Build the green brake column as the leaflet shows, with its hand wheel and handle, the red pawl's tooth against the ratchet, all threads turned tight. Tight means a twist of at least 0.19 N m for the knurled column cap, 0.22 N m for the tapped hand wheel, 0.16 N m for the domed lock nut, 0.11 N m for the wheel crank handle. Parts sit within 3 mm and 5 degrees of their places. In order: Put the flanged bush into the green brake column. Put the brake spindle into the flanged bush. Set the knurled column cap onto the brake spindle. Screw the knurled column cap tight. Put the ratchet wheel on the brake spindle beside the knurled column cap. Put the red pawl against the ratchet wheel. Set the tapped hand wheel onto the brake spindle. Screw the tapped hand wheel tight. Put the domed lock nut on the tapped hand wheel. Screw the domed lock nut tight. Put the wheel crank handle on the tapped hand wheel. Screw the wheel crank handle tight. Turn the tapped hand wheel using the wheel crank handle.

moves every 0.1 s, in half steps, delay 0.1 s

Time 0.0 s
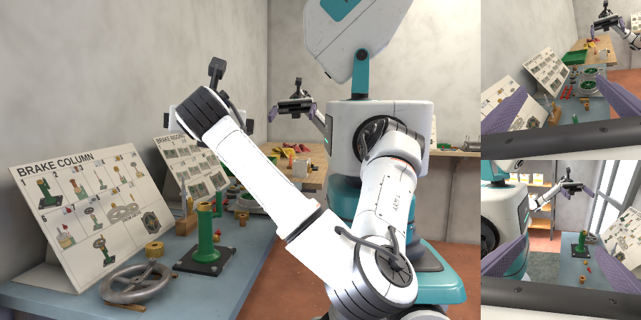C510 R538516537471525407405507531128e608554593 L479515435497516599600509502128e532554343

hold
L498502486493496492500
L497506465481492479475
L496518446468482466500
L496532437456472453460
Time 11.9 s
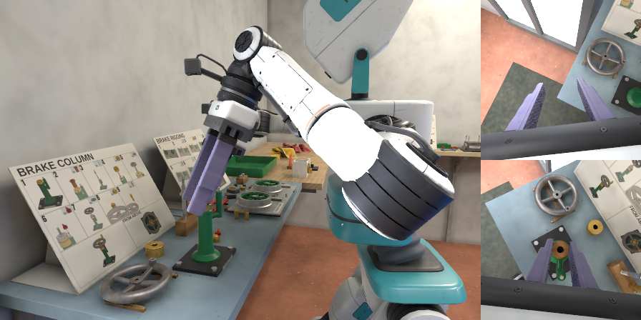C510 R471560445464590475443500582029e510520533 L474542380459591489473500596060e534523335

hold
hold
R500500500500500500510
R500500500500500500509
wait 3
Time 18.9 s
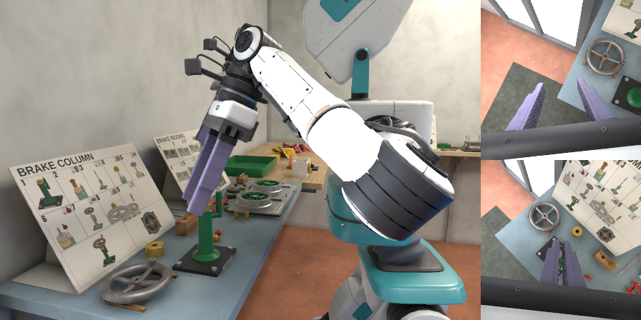C510 R471525445454588484467500594007e516491526 L474542380459591489473500596060e534523335

R500566500
R500572500
R500570500
R500558500
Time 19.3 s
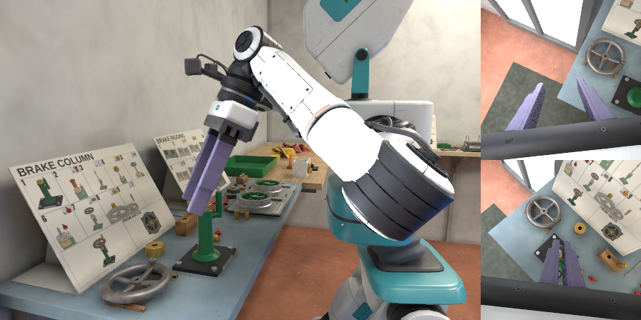C510 R471539445454588484467500594007e513498528 L474542380459591489473500596060e534523335

R500544500
R500530500
R500520500
R500510500
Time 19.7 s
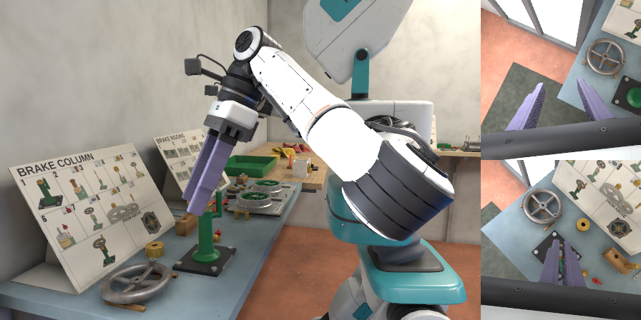C510 R471550445454588484467500594007e512503530 L474542380459591489473500596060e534523335

hold
hold
R500500500500500500515
hold
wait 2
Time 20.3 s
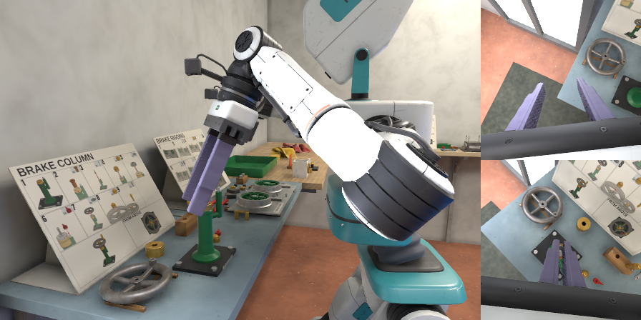C510 R471551445455588484467500594007e512504530 L474542380459591489473500596060e534523335

hold
hold
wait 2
L494500513e483498507
Re500500500 L482502536500500496500e459490520
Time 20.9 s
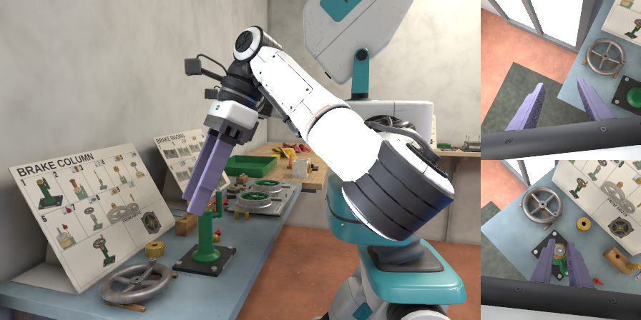C510 R471551445454588484467500594022e512504530 L474542381459591489473500596060e534523335

R500488500e500502500 L469512563502502492500e436488535
R500464500e504484496 L457526586501504489500e422486548
R503452508e504480496 L451542596502504487504e423476555
R506456523500502500500e507478517 L451550601504504484500e431468557
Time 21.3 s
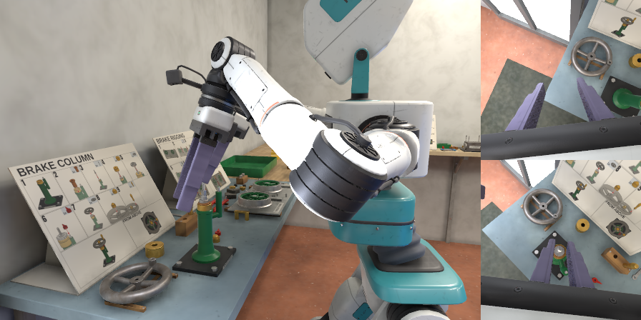C510 R471546445454588484467500594022e512503529 L466547396466593490475501597060e521521342

R511472553499504497510 L451556601505504482506e438464561
R519488586501508498500 L452560599505506482500e438478570
R526500609501512498533 L453560597506506483500e441498573
R527506619500514496500 L455564598507506481500
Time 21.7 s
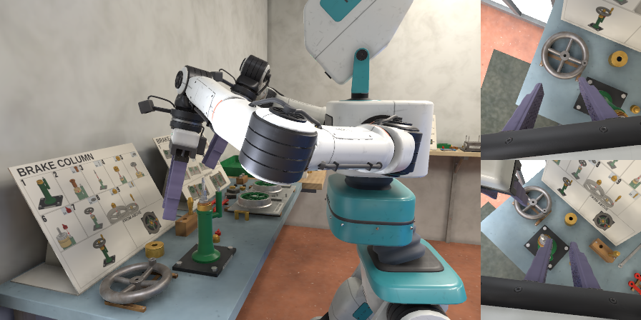C510 R474541460454588486472500596042e514500539 L456559418479598493478502598066e506514357

R527510624501516494507 L455566598507506481500
R528512626503518495500 L453566597506506483500
R529510624503516495500 L454564596505504485500
R530508623503516495500 L455560594506504487500
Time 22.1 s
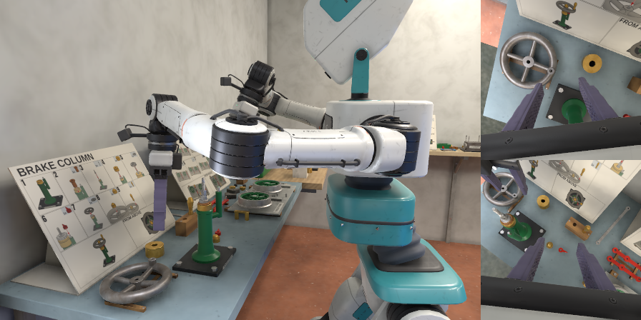C510 R481543487455589492483501599060e521503561 L446573439494600497482502598066e494518378

R528506622503516495500 L460550580506504492500
R527500619502514496500 L471538557504502497500
R526496600502510496500 L483522534503500499500
R518494572502508496500 L493510514
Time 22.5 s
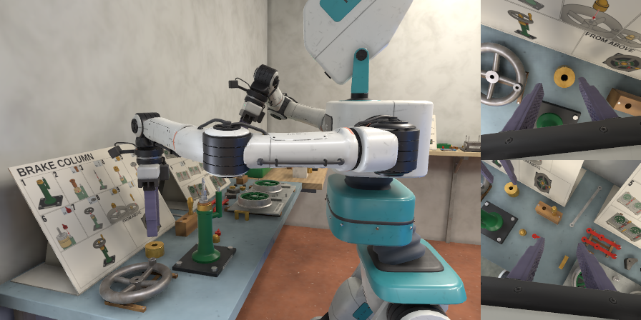C510 R487543513457590497494501600060e536507581 L438583454500600499484501599066e488522398

R509496540
R504498515
hold
hold
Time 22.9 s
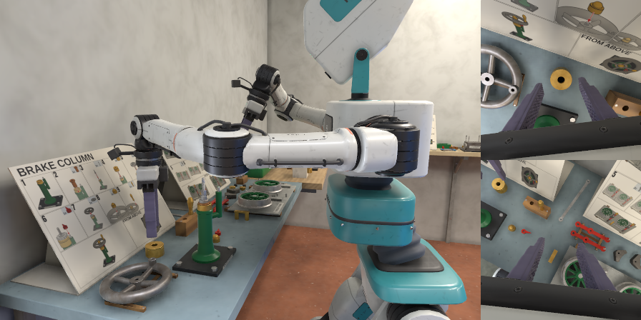C510 R489542521458591498496500600060e543509587 L438583455500600500484500599066e488523400

hold
L500520500
L502540501
L502546501
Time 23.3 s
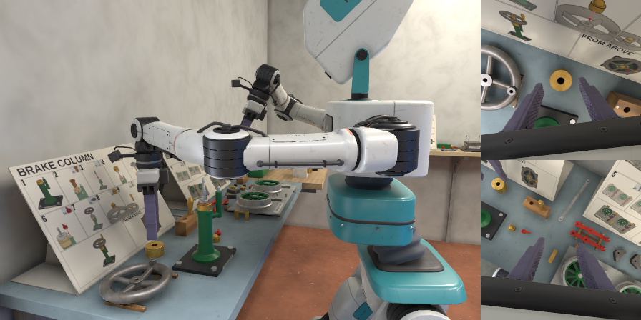C510 R489542521458591498496500600060e543509587 L438586455500600500484500599066e488524400

L500540500
L500532500
L500524500500500500460
L500512500500502500460
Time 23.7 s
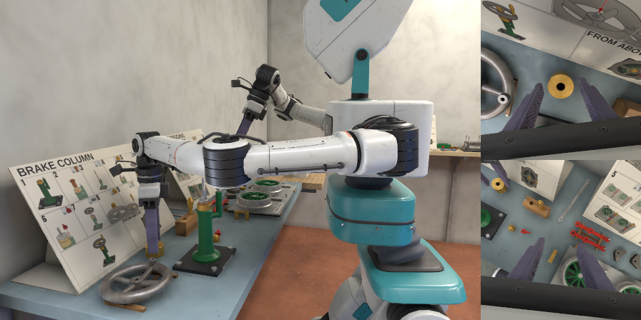C510 R489542521458591498496500600060e543509587 L438594455500600500484500599066e488528400

L500506500500502500460
hold
L500500500500500500460
L500500500500500500490
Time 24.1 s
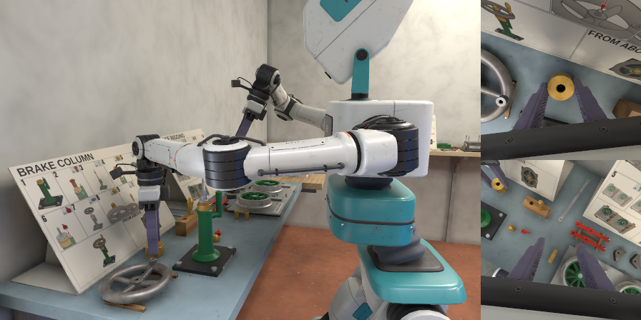C510 R489542521458591498496500600060e543509587 L438596455500600500485500599048e489529400

L500500500500500500490
L500500500500500500490
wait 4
L500476500
L503446499
L514416498
L529398497500498500500
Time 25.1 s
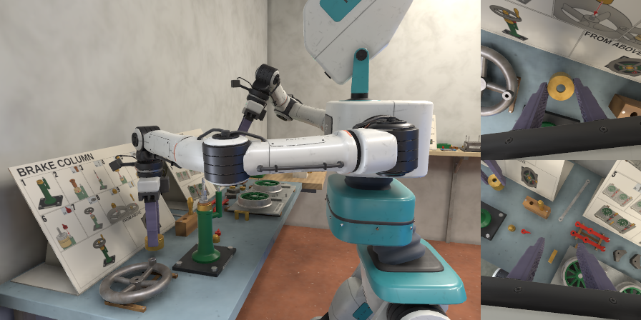C510 R489542521458591498496500600060e543509587 L438588455500600500485500599048e488526399

L541390494
L548390493500492500500
L554390491500470500500e511434474
L558392491501448498500e520408474
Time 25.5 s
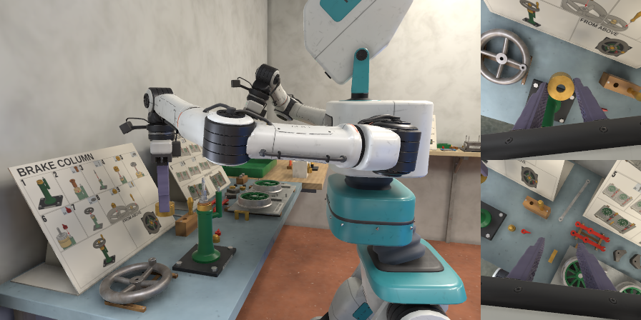C510 R489542521458591498496500600060e543509587 L448564454499600500479500598048e489516394

L564396492499434497500e530398475
L570400490499426497500e534408477
L575416489501430498500e537424471
L578436488501440498500
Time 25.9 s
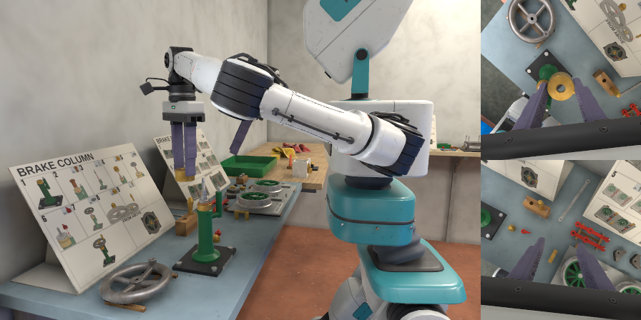C510 R489542521458591498496500600060e543509587 L462542452499600500434500575048e495496388

L565470490499458497500
L546500494499476497500
L521508497
L507502499
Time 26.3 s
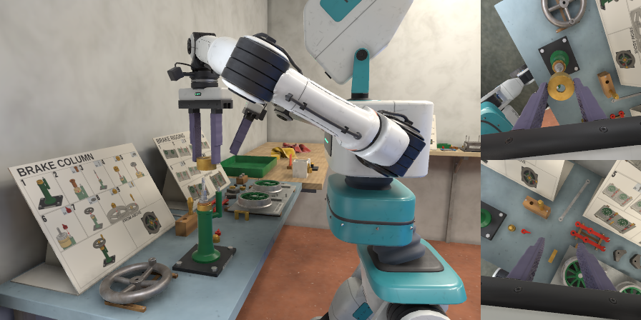C510 R489542521458591498496500600060e543509587 L475537450500600500417500555048e500489382

L502500501500498500500
hold
hold
L490502488
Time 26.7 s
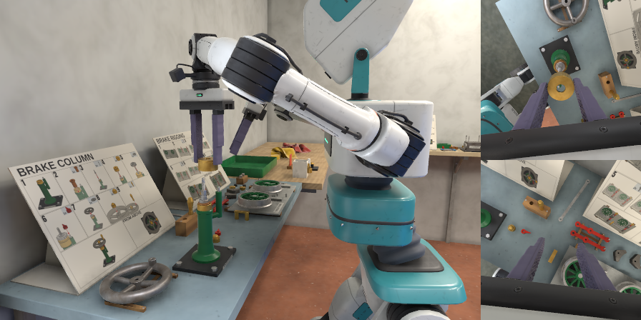C510 R489542521458591498496500600060e543509587 L475538450500600500416500554048e500489382

L484506478
L487512482
L494518490
L497520496
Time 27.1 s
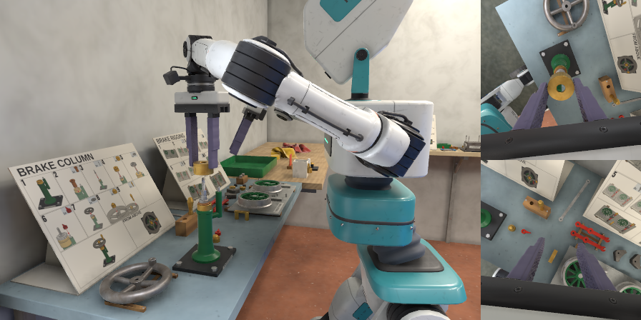C510 R489542521458591498496500600060e543509587 L472540446500600500416500554048e500490379

L498518499
L500522500
L502528501
L500538500
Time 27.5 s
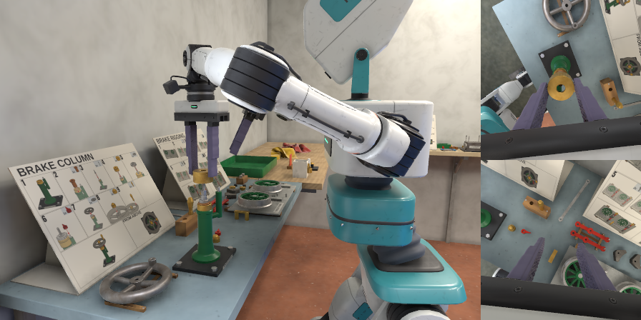C510 R489542521458591498496500600060e543509587 L472545446500600500416500554048e500493378

L500544500
L500542500
L500534500
L501526498
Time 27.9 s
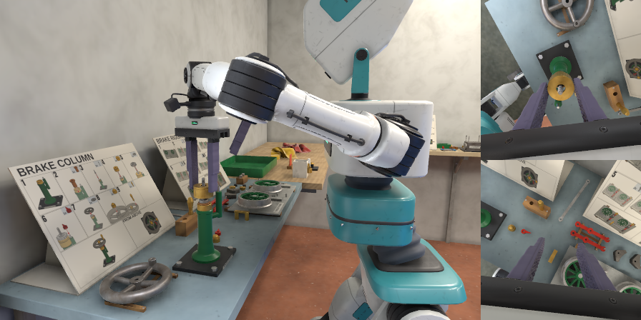C510 R489542521458591498496500600060e543509587 L472554446500600500416500554048e499497377

L500520500
L500516500
L500514500
L500510500
